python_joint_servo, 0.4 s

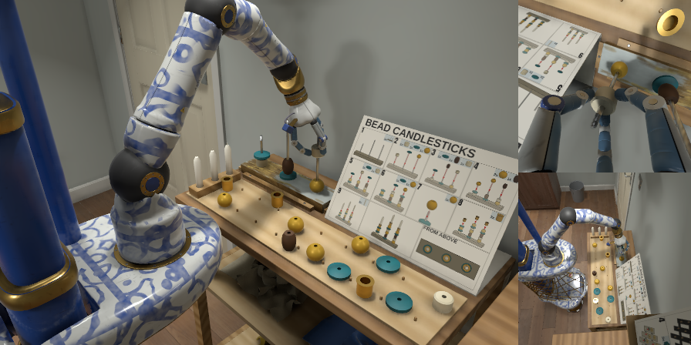R joints 3 30 16 98 -37 45 -41, 593 8 173, 26 -26 -93, 28 94 -19, 35, tips 0 -25 147, 22 13 147, -22 13 147. Torso joints 501. Base. Camera -252 -702 688, 58 66 -47, 74 -67 -4
arm.servo_j([0.051, 0.526, 0.272, 1.719, -0.639, 0.794, -0.713])
arm.gripper.move(0.035)
arm.move_thumb(0.000, -0.025, 0.147)
arm.move_index(0.022, 0.013, 0.147)
arm.move_middle(-0.022, 0.013, 0.147)
torso.move(0.501)
base.move(0.000, 0.000, 0.000)

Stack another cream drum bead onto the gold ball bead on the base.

arm.servo_j([-0.158, 0.566, 0.104, 1.868, -1.012, 0.647, -0.262])
arm.gripper.move(0.020)
arm.move_thumb(0.000, -0.023, 0.146)
arm.move_index(0.018, 0.012, 0.146)
arm.move_middle(-0.017, 0.011, 0.146)
torso.move(0.502)
